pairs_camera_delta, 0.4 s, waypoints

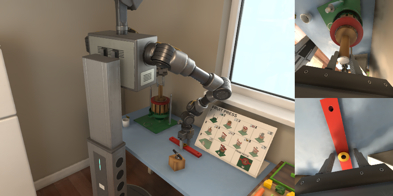R 250 319 1520, -1 92 39, 77 -24 60, 59. L 101 -100 1745, 7 100 -3, 98 -7 18, 34. Base. Camera 1667, 1 -92 -40

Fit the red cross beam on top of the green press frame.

R: position x=+0 y=+1 z=+1 rotation rx=+0.1 ry=+0.0 rz=+0.0 grip=-40 | L: position x=+0 y=+0 z=+0 rotation rx=+0.1 ry=+0.0 rz=+0.0 grip=-34 | base forward=+0 left=+0 turn_left=+0.0
